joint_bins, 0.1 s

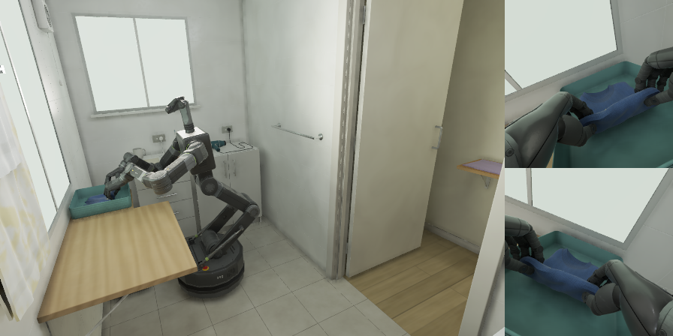R joints 43 19 -33 111 23 -80 47, 552 -59 68, 17 35 -92, 98 3 19, 3, tips 16 42 122, 19 60 126, 4 60 124, -12 56 122, -28 56 109. L joints 80 42 -83 114 33 -62 88, 548 75 69, 19 -33 -92, -98 -2 -19, 3, tips 17 -42 123, 24 -59 126, 4 -60 126, -13 -52 122, -28 -54 109. Torso joints 219. Base. Camera 366 1792 712, -37 -87 -32, -91 40 -5

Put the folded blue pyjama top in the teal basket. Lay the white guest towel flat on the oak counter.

128 128 128 128 131 123 129 0 128 128 128 128 128 128 128 128 128 128 128 128 128 128 128 128 128 127 128 133 126 127 0 128 128 128 128 128 128 128 128 128 128 128 128 128 128 128 128 128 128 128
